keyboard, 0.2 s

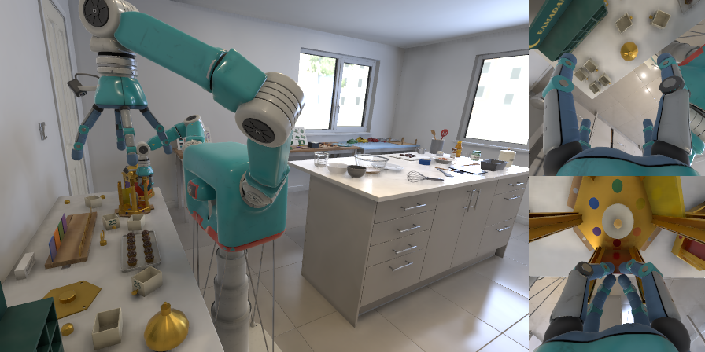R -610 463 1335, 1 100 0, 30 0 95, 12, tips 0 -14 122, 14 0 122, 0 11 123, -11 0 123. L -246 93 471, 0 100 0, -55 0 83, 126, tips 0 73 123, 73 0 123, 0 -73 123, -73 0 123. Base. Camera 577, 1 27 96, 100 -4 0

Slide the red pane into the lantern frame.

R> r30 s1 z26 thumb 0 -6 0 index 5 0 0 middle 0 6 0 ring -6 0 0
